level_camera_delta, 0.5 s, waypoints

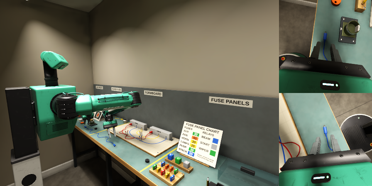R -235 494 1102, 24 84 -48, -89 0 -45, 31. L -577 494 1456, -35 84 42, 76 -1 65, 31. Base. Camera 563, 0 13 99, 100 3 0

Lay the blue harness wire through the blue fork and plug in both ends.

R515554470498500500497 L476553524499496500497 B500500500
